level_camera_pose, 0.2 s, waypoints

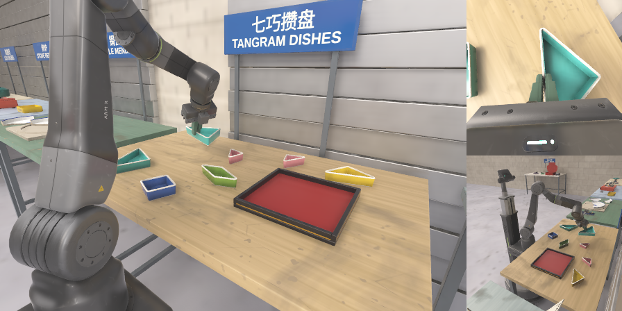R -137 222 882, -23 84 50, 85 -8 52, 4. Base. Camera 320, 0 34 94, 100 0 0
R466556470477584550585492552004 B500500500

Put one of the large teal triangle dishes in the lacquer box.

R472555462485584552592492539000
